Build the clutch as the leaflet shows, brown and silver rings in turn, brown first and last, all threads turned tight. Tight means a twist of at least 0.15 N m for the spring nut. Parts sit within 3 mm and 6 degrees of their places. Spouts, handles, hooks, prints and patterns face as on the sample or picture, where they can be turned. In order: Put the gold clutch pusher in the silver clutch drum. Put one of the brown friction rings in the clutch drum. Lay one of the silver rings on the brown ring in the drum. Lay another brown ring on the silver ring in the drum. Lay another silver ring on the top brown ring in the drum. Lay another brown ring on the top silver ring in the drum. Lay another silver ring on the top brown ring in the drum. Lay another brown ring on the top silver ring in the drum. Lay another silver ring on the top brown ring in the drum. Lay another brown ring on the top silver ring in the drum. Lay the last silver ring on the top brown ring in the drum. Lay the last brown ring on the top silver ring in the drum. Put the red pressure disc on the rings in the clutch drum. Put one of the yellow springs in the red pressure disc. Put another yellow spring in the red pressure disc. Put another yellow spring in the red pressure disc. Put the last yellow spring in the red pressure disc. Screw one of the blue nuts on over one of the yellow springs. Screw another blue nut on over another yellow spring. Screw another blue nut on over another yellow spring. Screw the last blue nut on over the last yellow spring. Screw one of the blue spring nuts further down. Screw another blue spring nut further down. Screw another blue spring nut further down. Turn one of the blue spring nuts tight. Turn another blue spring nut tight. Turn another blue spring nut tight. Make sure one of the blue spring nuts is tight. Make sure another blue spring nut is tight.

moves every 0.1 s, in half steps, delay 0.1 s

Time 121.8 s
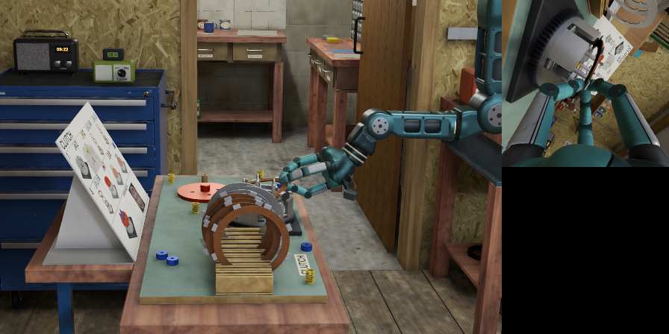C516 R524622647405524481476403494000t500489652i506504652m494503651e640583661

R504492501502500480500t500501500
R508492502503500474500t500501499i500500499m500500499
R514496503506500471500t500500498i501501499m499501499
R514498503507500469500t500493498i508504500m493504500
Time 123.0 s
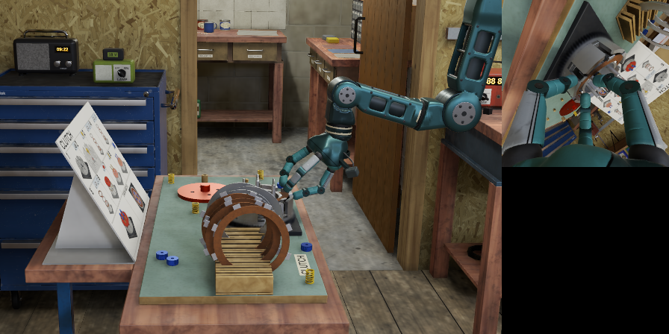C516 R527626648431571486430430486031t500476652i520512652m480512652e620582660

R498518500
R500514500
R502508500
R502504500
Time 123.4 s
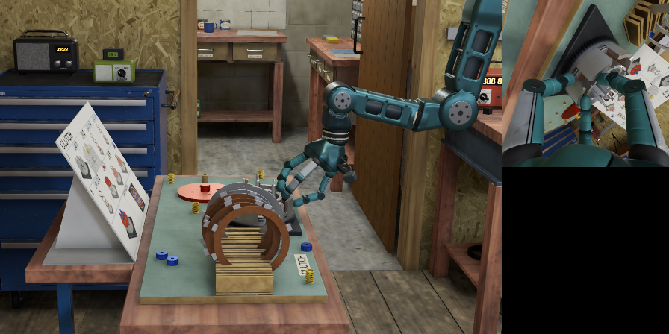C516 R526630648433573487429432486040t500472652i525514652m476514652e618582659

hold
hold
R502494500500500502500
R504484499501500506500
R511468494503494513500
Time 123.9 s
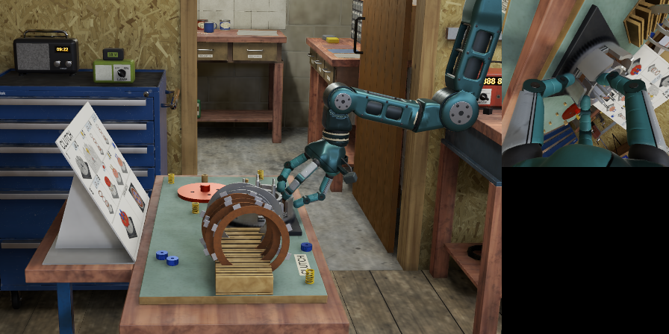C516 R527630648433573486429431486040t500472652i525514652m475514652e619582659

R517454485510488519500t500503500i498499500m502499500
R523446468526478522500t500509500i493496500m507496500
R523446450541468521500t500504500i497498500m503498500
R514456431555458520500t500509496i488493495m512493495
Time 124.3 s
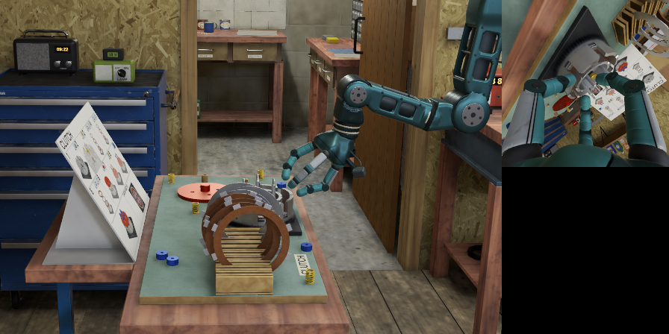C516 R530621645426566487439425474035t500475653i523513653m477513652e625583659

R504468421564454516500t500502500i498499500m502499500
R493474415569454514500t500504501i497498501m503498501
R489480414570454515500t500500502i500500502
R483486415570454515500t500501500m501499500
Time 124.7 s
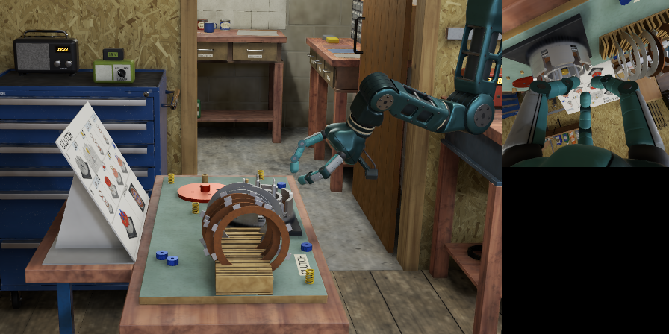C516 R531613629422562490463441428022t500481652i517510652m483510652e625582655

R479490416569456514500t500513494i483490491m517490491
R469498424561462513500t500501500i498499500m502499500
R463508435551468511500t500507498i491495496m509495496
R464512456535478507500t500494503i507504504m493504504
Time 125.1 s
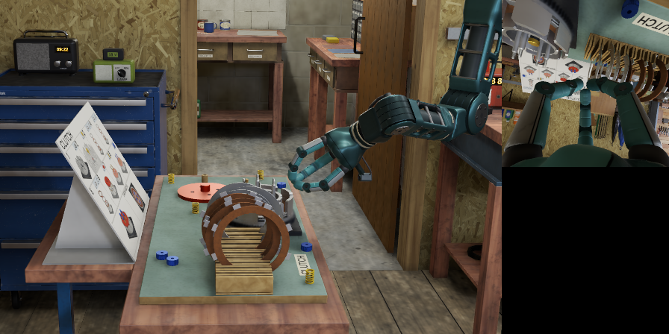C516 R527611612419558494494482402003t500489649i508504648m492505648e619580645

R472510476522488505500
R486506491510494502500
hold
hold
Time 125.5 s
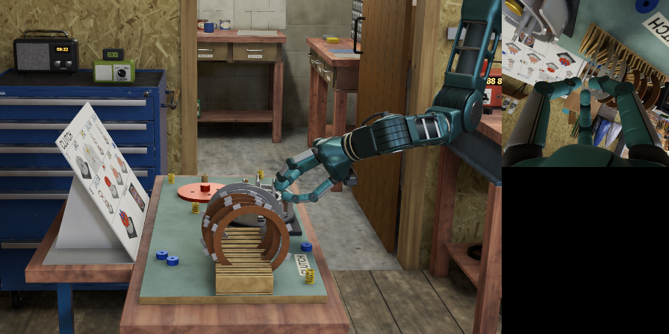C516 R521613606417556496505501400015t500484652i513508652m486508652e614578639

hold
R498502500
R494504501
R490506500
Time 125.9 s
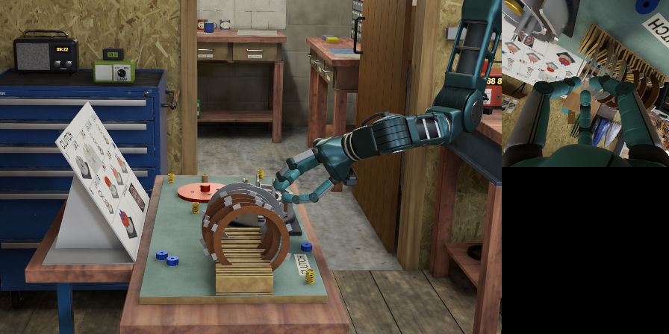C516 R521613606417556496506500400017t500483652i514508652m486508652e614578639

R485510501
R482512500
R478514499498500500500
R478514499
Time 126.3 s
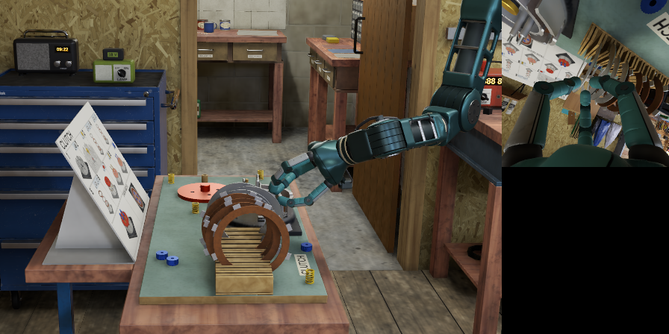C516 R518615606417556496505500400017t500483652i514508652m486508652e612577638

R480514500t500503500i498499500m502499500
R486508499t500505500i496498500m504498500
R492504498
R494504499t500505500i497498500m504498500
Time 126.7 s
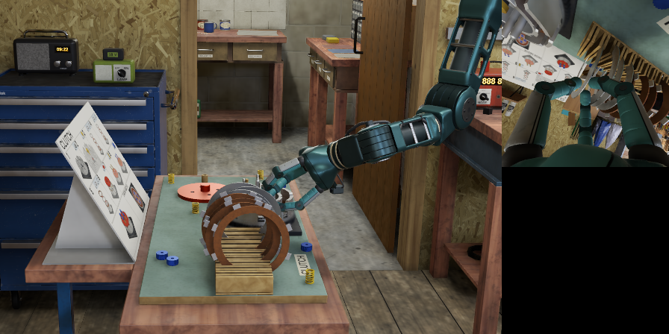C516 R514618606417556495505500400013t500485652i512507652m487508652e610576637

R496502499t500505500i496498500m504498500
Rt500505500m504498500
Rt500499500i496498500m505497500
Ri495497500m500500499
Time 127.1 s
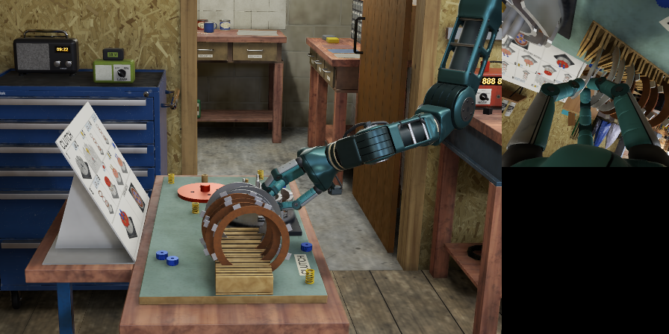C516 R514618606417556495506499400005t500490653i509505653m490506653e609576636

Rt500499499
Rt500516492i486492490m514492490
Rt500527485i473484476m529483478
Rt500530481i469482470m533481472
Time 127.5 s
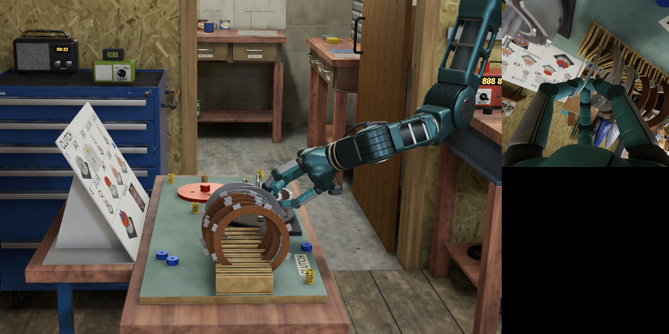C516 R514618605417556495506499400002t500489653i506504653m492505651e609575636

Rt500521487i477487480m523486482
Rt500506496i493496494m506496495
Rt500495500i506504500m494504501
Rt500494500i508505501m492505502
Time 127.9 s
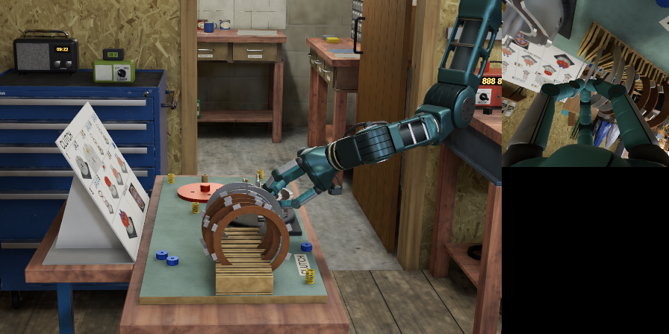C516 R514618605417556495505499400000t500490652i506503652m494503651e609575636

Rt500494500i508505501m491505502
Ri508505502
Rt500499500i507504502m498501501
hold
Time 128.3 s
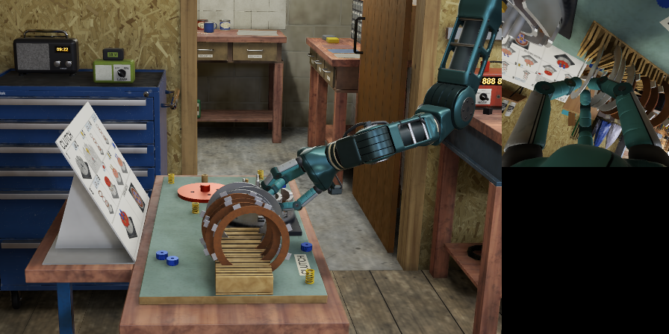C516 R514618606417556495505500400014t500484652i511507651m486508652e609576636

Rt500501500i505503502m501499500
hold
Ri505503502
R499502496
R495502495
R493500496t500502500i501501501m503499500
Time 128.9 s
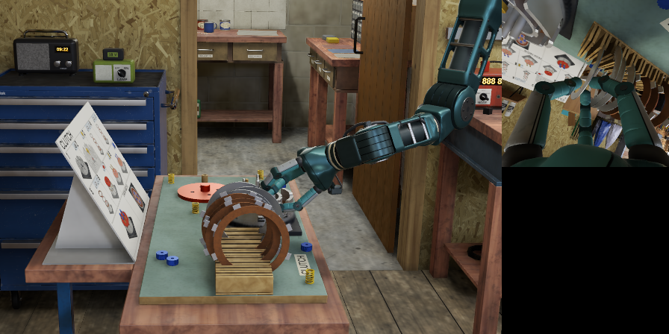C516 R514618606417556495506500400015t500485652i513508652m486508653e609576636

R493500496t500504501i497498501m504497500
R493500494t500504500i496498500
Rt500505500i495497500m500500499
Rt500506500i495497500
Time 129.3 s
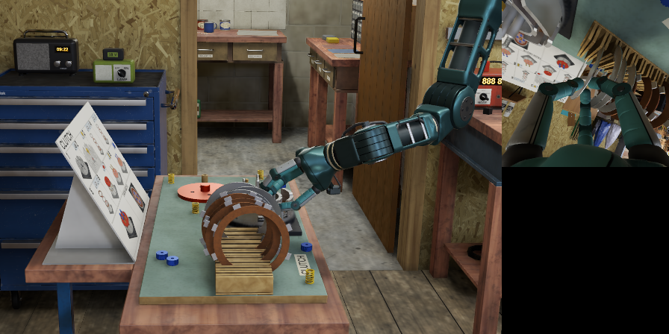C516 R513619606417556495506500400008t500488653i511506653m489506653e608575636

Ri496497500m498501500
Rt500500499i495497499
Rt500508495i491495494m507496496
Rt500520488i476486482m522487485
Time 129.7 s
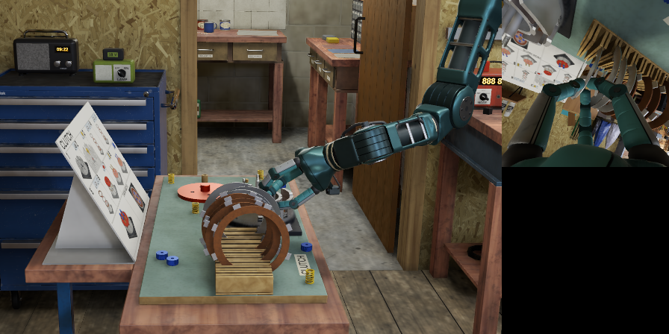C516 R512618605417556495506499400007t500489654i509505654m487507653e608575636

Rt500530480i466480468m533481472
Rt500532476i465480464m531482472
Ri466480465m528484474
Ri467481467m529483473
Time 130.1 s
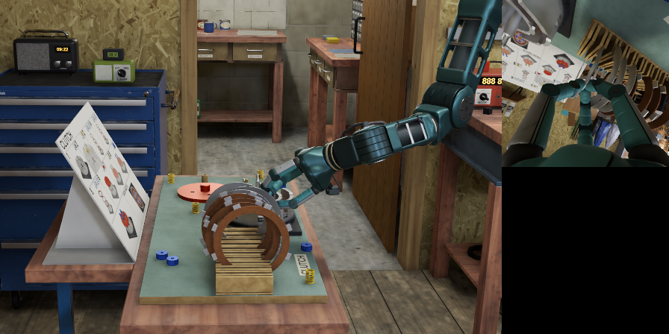C516 R512618605417556495506499400000t500491652i505503651m494503649e608575636

Rt500531477
R500494500
R500486500
R500470502
R501456504
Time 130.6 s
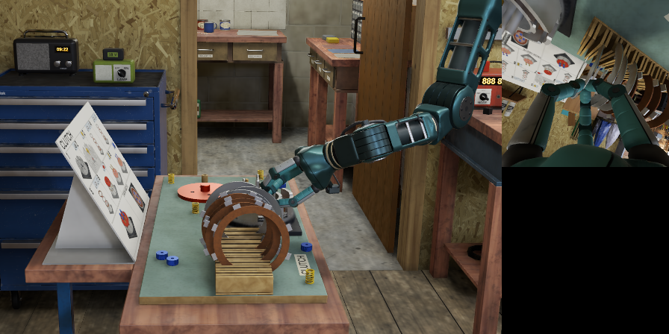C516 R512617605417556495506499400000t500491652i505503651m494503649e608575636

R501440513494502501500
R503434523484504501500
R505436544468508497500
R508446561454510494500
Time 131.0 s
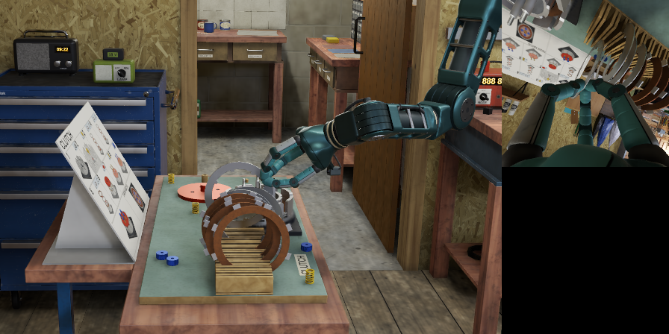C516 R513606607417556493504494400000t500491652i505503651m494503649e610576638

R511464574444512494500
R512480578438514495500
R514496579436514495500
R515504575436514495500
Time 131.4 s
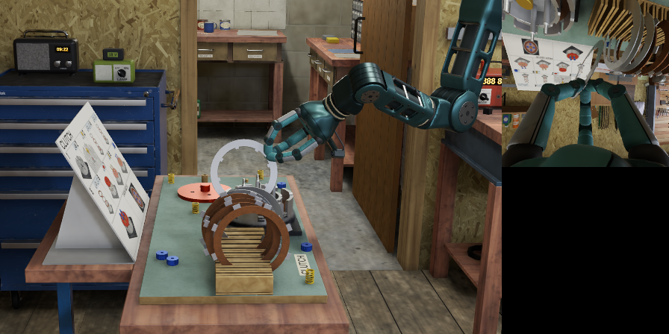C516 R515598621419554479495458409000t500491652i505503651m494503649e615580649

R518512571436514495500t500532477i468480468
R518516569436516495500
R520522570436516495500
R521526566436516495500
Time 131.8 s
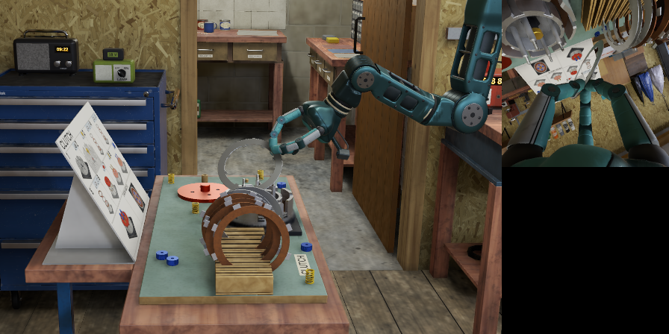C516 R518600636418544465484422439000t500491652i505503651m494503649e624582659

R521532557442514496500
R516534548449514498500
R511530533464510498500i468480469
R508522520478506497500i468480469
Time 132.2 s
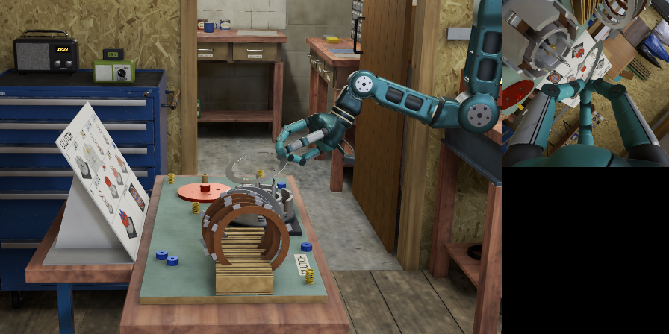C516 R522606648414530458477405478000t500491652i505503651m494503649e632583661

R505510507490502498500i468480469
R502504502i468480469
Rt500532476i468480469
R500500500i469480469
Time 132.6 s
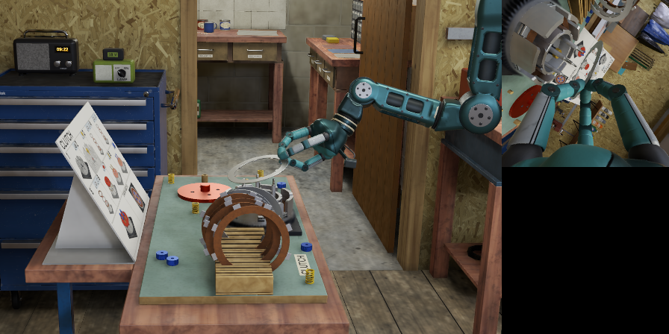C516 R523609651414527457476404488000t500491652i505503651m494503649e633583661

R500500500500500502500i469480469
R500504500i469480469m529483472
R502510500i469480469
R502518498500502502500i469480469
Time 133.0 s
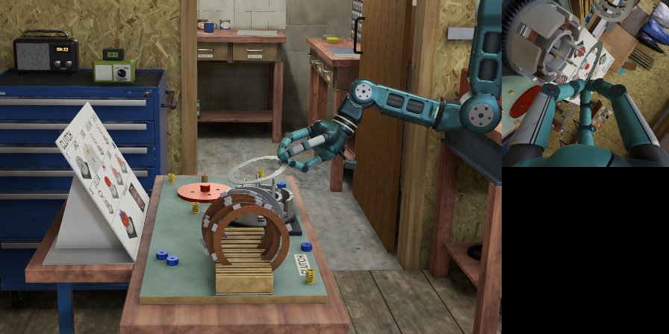C516 R523609651414526457476404488000t500491652i505503651m494503649e633583661

R502528498i469480469
R502536498499502504500i469480470
R502538498i469480470m529483472
R502534498499502504500i469480470
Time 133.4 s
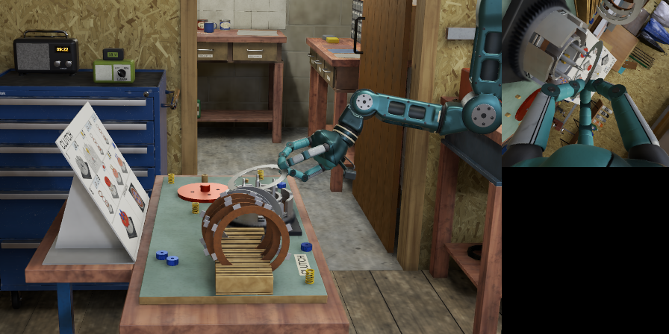C516 R523615651413525458478403489000t500491652i505503651m494503649e634583661

R500528500i469480470
R500520500i469480470m529482472
R500514500i469480470
R500508500i469480470
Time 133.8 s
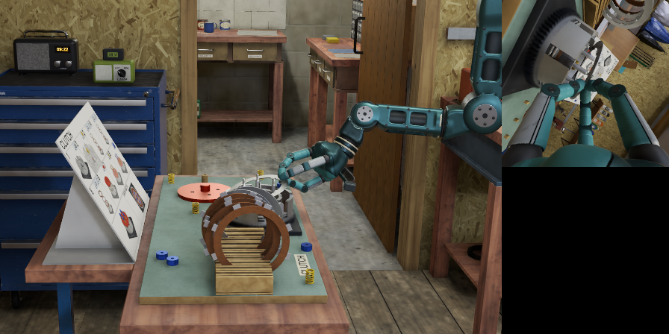C516 R523621651412523459479403489000t500491652i505503651m494503649e635583661

R500504500i469480470m529482471
Ri469480470m529482471
Rt500525483i476484479m523486480
R498496500t500509495i491494494m509495494
R498492500500500498500t500499500i501500500m499500500
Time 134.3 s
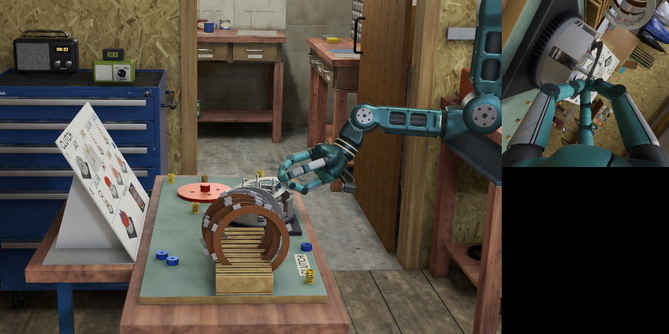C516 R523622651412524459479403489000t500491652i505503651m494503649e635583661

R500490500504500493500t500499500
R504492501508500483500
R510494502511500476500t500501499i500500499m500500499
R513494505512500472500t500500499i501501500m499501500
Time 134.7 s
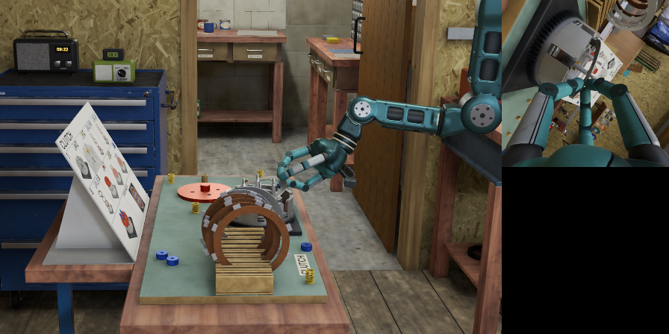C516 R523620651414532460471405486003t500488653i507504652m493504649e634583661

R513500507512502470500t500492499i508505500m492505501
R509506506512502470500t500496499i504502500m495503502
R505510503512500470500t500492499i508505500m491505502
R502510500514500470500t500498500i505503500m494503502
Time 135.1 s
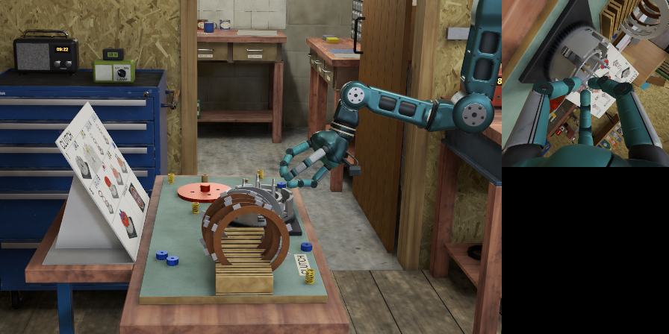C516 R526621652423553465452415478014t500483652i512507652m487507650e628583662

R498514498514500472500t500492501i509505501m490506502
R495518497511500476500t500497501i505503501m494503501
R493522496508502479500t500492501i508504501m491505501
R493522496505502485500m495503500
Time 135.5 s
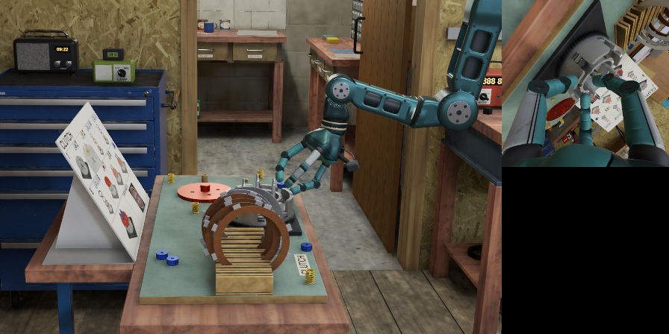C516 R526625652434569470437428471030t500477653i520511653m479512652e619582662

R496520499504500493500m497501500
R500518500
R500514498
R500508498
